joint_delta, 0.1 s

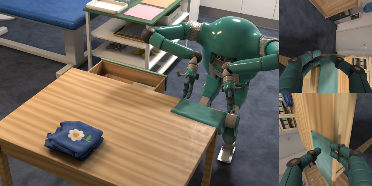R joints 121 65 -87 134 32 -82 -76, 570 -89 810, 81 11 -57, -58 0 -82, 21, tips 0 -19 146, 12 18 147, -12 18 146. L joints 136 56 -105 126 -134 100 114, 578 166 808, 76 37 -54, 58 -1 81, 22, tips 0 20 146, 12 -19 147, -12 -19 147. Torso joints 270. Base. Camera 2281 456 1978, -75 -36 -55, -45 89 2

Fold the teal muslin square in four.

R502501504526511476510505t500498500i500502500m500502500 L497513511529513512516503t500501500i500499500m500499500 B500500500
